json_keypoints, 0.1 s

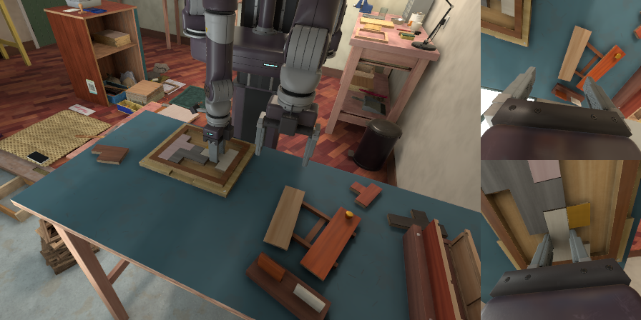R 335 -32 850, 0 0 -100, -99 11 0, 34. L 479 171 1023, 0 0 -100, 0 100 0, 94. Base. Camera 941 182 1372, -75 -17 -64, -28 96 8
{"right": {"points": [334.7, -32.0, 969.6, 361.7, -35.1, 849.6, 307.8, -29.1, 849.6]}, "left": {"points": [479.3, 171.1, 1143.2, 479.1, 228.4, 1023.3, 479.1, 114.4, 1023.1]}, "base": [0.0, 0.0, 0.000]}

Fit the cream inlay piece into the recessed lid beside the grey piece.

{"right": {"points": [333.4, -32.0, 968.8, 366.7, -35.4, 849.0, 301.8, -28.2, 848.6]}, "base": [0.0, -0.1, 0.000]}
